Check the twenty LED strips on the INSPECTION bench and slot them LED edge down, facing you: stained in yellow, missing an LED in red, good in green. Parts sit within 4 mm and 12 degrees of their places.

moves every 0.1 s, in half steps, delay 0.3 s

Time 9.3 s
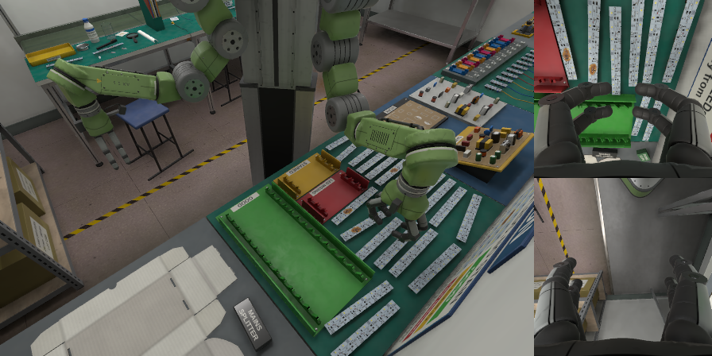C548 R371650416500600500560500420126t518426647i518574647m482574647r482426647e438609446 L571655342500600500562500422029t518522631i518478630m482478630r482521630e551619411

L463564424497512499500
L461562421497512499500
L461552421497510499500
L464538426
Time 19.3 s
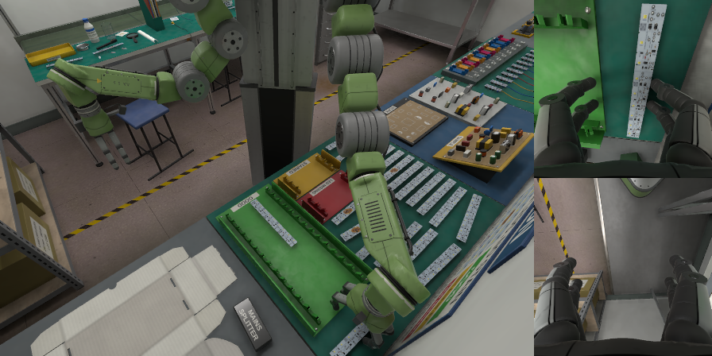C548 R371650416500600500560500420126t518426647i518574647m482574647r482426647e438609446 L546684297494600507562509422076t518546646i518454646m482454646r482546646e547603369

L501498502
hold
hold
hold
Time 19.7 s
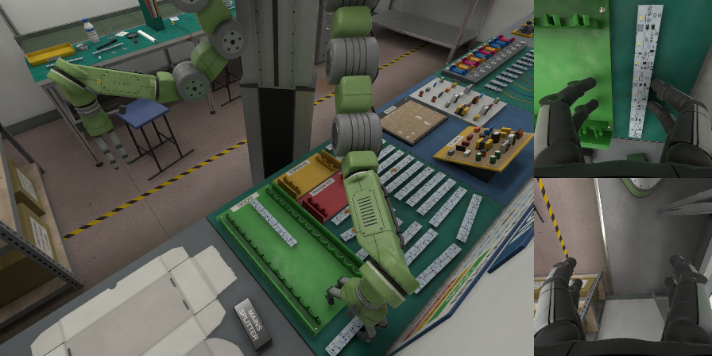C548 R371650416500600500560500420126t518426647i518574647m482574647r482426647e438609446 L543684300494600507562509422076t518546646i518454646m482454646r482546646e546606372

L504488500t500494495i500506495m500506495r500494495
L508478498497500499500t500490490i500512487m500512487r500488488
L516476495496500498500t500487485i500513485m500513485r500487485
L520482497495500496500t500489489i500511489m500511489r500489489
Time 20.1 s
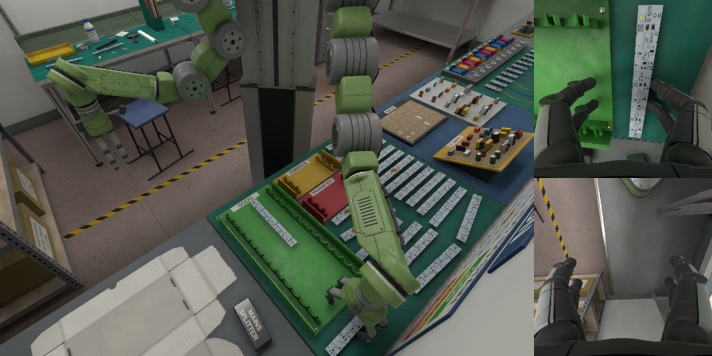C548 R371650416500600500560500420126t518426647i518574647m482574647r482426647e438609446 L543684300494600507562509422076t518546646i518454646m482454646r482546646e546606372

L521484496494500494500t500492494i500510495m500510495r500490494
L521490499494500494500t500496498i500509498m500509498r500490498
L521492499492500495500t500498499i500506499m500505499r500494499
L518494498492500495500t500496500i500504500m500504500r500496500
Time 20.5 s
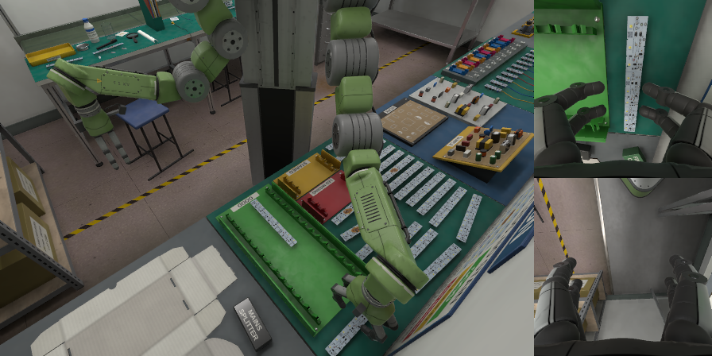C548 R371650416500600500560500420126t518426647i518574647m482574647r482426647e438609446 L546680299496600505562507422048t518532633i518469632m482469632r482532632e547606373

L512496500t500494500
Lt500500499i500504499m500504499r500496499
Lt500500499i500507498m500507498r500493498
Li500501500m500501500r500499500
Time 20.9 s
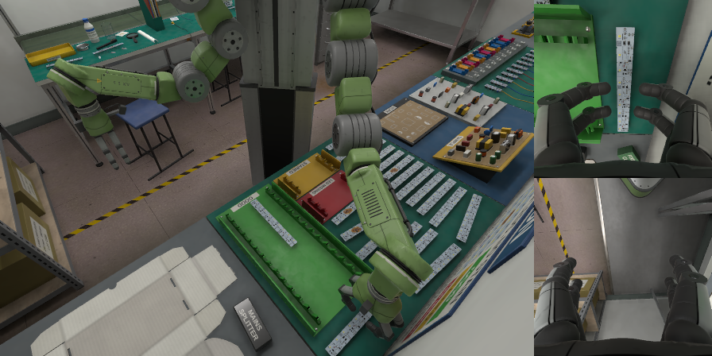C548 R371650416500600500560500420126t518426647i518574647m482574647r482426647e438609446 L550678298500600499562500422033t518526631i518477631m482477630r482523630e548609376

Lt500496499i500502499m500502499r500498499
Lt500497500i500496501m500497501r500504501
Lt500498501m500497501r500503501
hold
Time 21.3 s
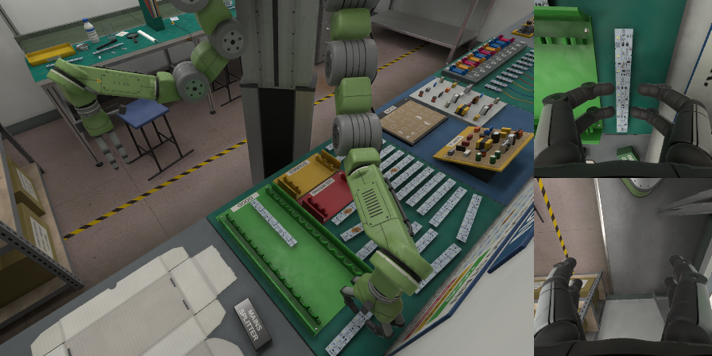C548 R371650416500600500560500420126t518426647i518574647m482574647r482426647e438609446 L551678298500600499562500422028t518525630i518481630m482481630r482519630e548609376

hold
hold
hold
hold
hold
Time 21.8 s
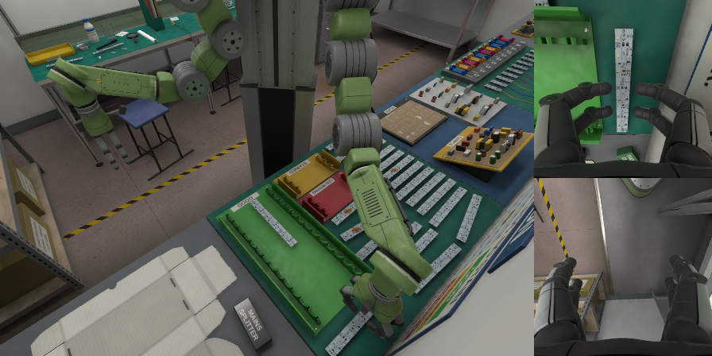C548 R371650416500600500560500420126t518426647i518574647m482574647r482426647e438609446 L551678298500600499562500422029t518522631i518478630m482478631r482522631e548609376

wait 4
L497508499
L495520499
L493532497
L495538496
L497536499500500500500
L499526503
L499512503
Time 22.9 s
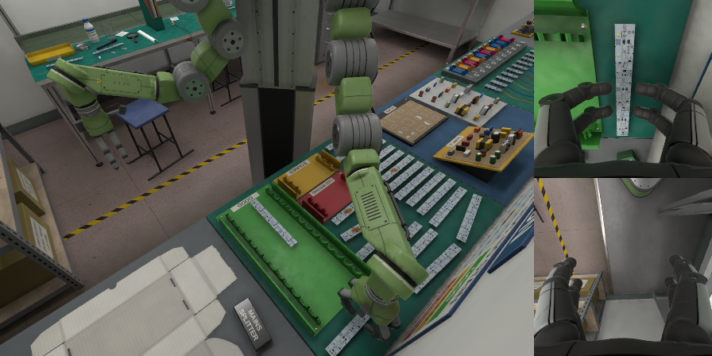C548 R371650416500600500560500420126t518426647i518574647m482574647r482426647e438609446 L550682298500600500563500422029t518522631i518478630m482478631r482522631e547608374

hold
L501498502
hold
hold
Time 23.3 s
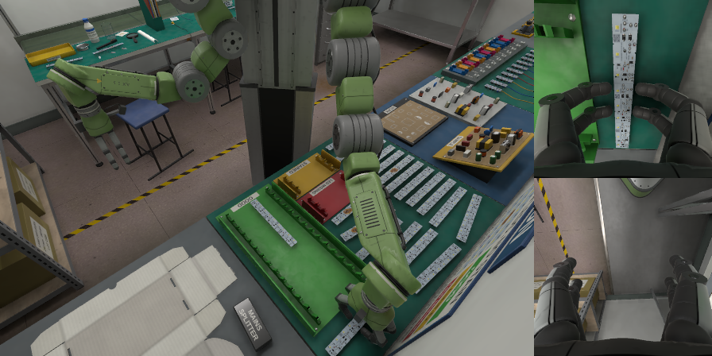C548 R371650416500600500560500420126t518426647i518574647m482574647r482426647e438609446 L549688297500600500563500422029t518522631i518478630m482478631r482522631e547607373

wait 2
L501500502t500494500i500505500m500505500r500495500
hold
Lm500505500r500495500
Lt500501500i500501500m500501500r500499500
Lt500500498i500504498m500504498r500496498
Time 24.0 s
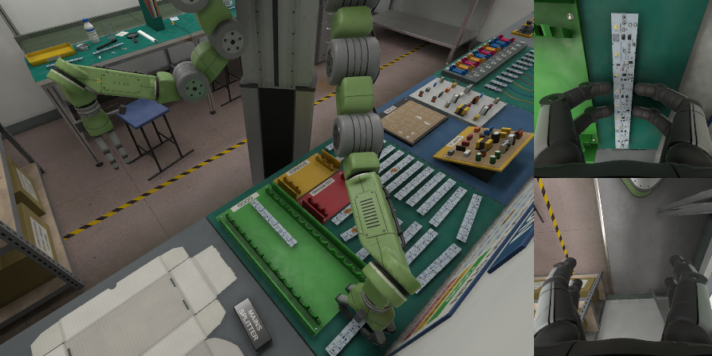C548 R371650416500600500560500420126t518426647i518574647m482574647r482426647e438609446 L549688297500600500562500422024t518520631i518480630m482480631r482520631e547607373

Lt500497497i500507496m500507496r500493496
Lt500495497i500508496m500508496r500492496
L501496502
L502486503i500505498m500506497r500494497
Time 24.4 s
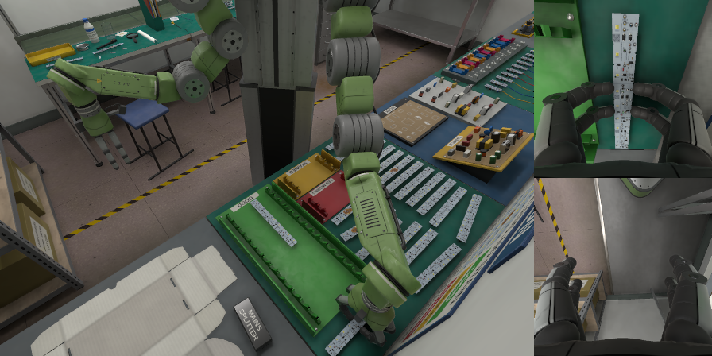C548 R371650416500600500560500420126t518426647i518574647m482574647r482426647e438609446 L549688297500600500563500422022t518519630i518482630m482482631r482518631e547607372

L501472502t500499500i500502500m500503499r500496499
L501448502
L499428503499498498500i500502499
L497428507494500494500
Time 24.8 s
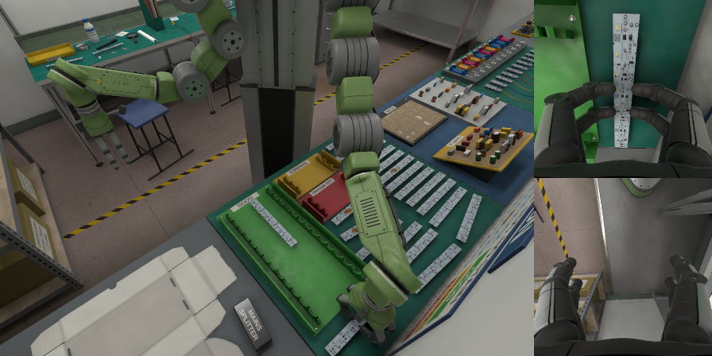C548 R371650416500600500560500420126t518426647i518574647m482574647r482426647e438609446 L549687297500600500563500422019t518518629i518483629m482483630r482517630e547607373

L495438510487500489500t500499499r500497498
L493458516480500482500
L490474518474500476500
L487488522471500476500
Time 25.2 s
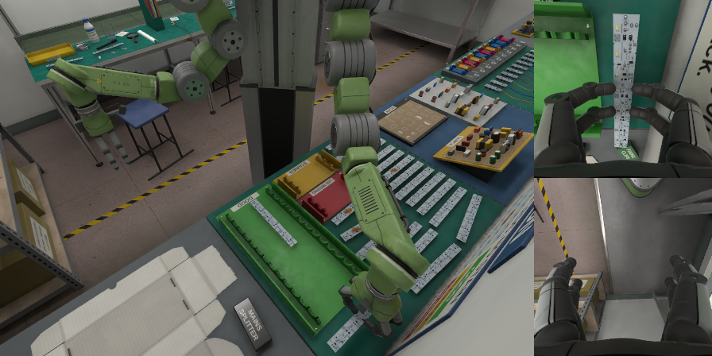C548 R371650416500600500560500420126t518426647i518574647m482574647r482426647e438609446 L549674298502600496563496422019t518518630i518483630m482483630r482517630e547609376

L488494519471500476500
L490498518471500476500
L490500518468500475500
L491502520468500475500t500499500
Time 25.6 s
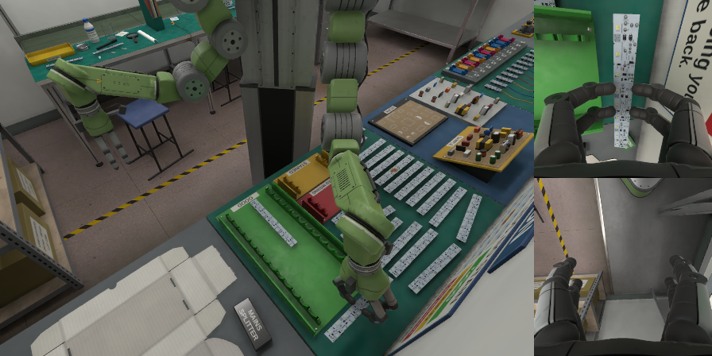C548 R371650416500600500560500420126t518426647i518574647m482574647r482426647e438609446 L547669301518596478560472425019t518518630i518483630m482483630r482517630e543617389

L491504520471500476500
L491506520471500476500
L490510518471500476500
L491522515477502481500
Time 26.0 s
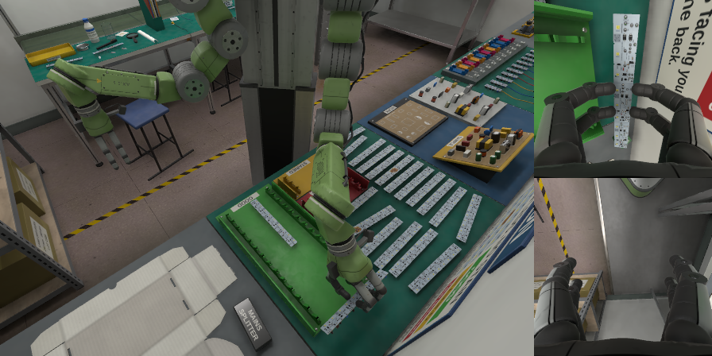C548 R371650416500600500560500420126t518426647i518574647m482574647r482426647e438609446 L546668304534584458553446435019t518518630i518483630m482483630r482517630e540624404

L493536511483502487500
L499538505
L501532502496500498500
L503518501
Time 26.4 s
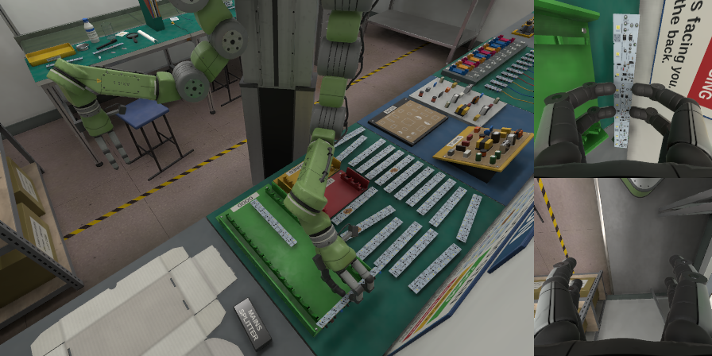C548 R371650416500600500560500420126t518426647i518574647m482574647r482426647e438609446 L544671306545570444543428446019t518518630i518483630m482483630r482517630e540628414

hold
hold
hold
hold
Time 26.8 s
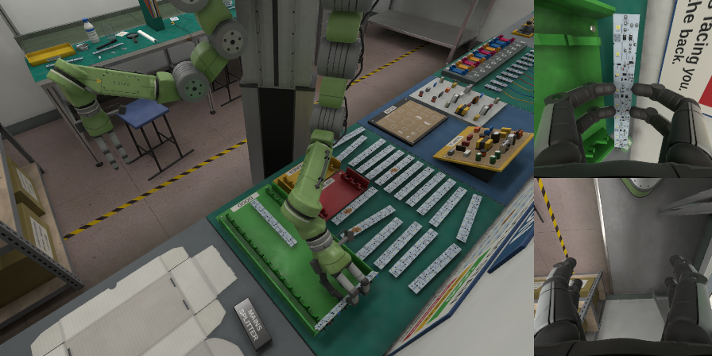C548 R371650416500600500560500420126t518426647i518574647m482574647r482426647e438609446 L544677307546567442542426448019t518518630i518483630m482483630r482517630e540628416

L499504505503498505500r500497499
L494510509508498509500
L493512511507498507500
L493514511
L493514511501500502500
L493512511
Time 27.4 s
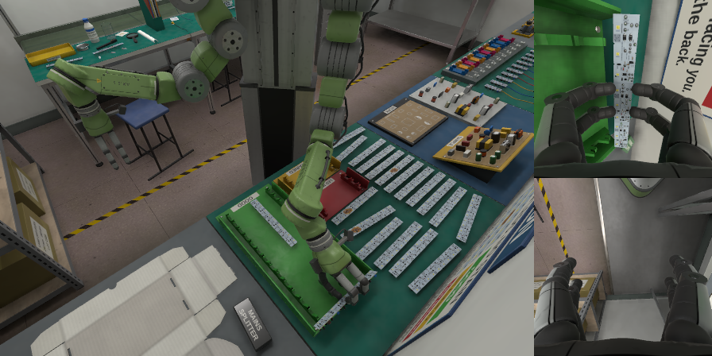C548 R371650416500600500560500420126t518426647i518574647m482574647r482426647e438609446 L543678307545570444544428446019t518518630i518483630m482483630r482517630e540628416

hold
Li500503498
hold
hold
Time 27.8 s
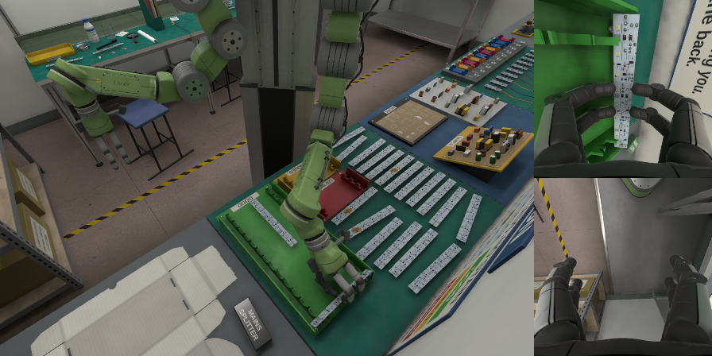C548 R371650416500600500560500420126t518426647i518574647m482574647r482426647e438609446 L542681309544571445546430445019t518518630i518483630m482483630r482517630e540629416

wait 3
L499502503i500501499m500501499r500498499
Lt500499500i500499500m500501500r500499500
L497500502t500501500m500499500r500501500
L498498504t500502500i500498500m500498500r500502500
L494490509t500503500i500497500m500497500r500502500
L491476515t500503500i500497500m500497500r500502500
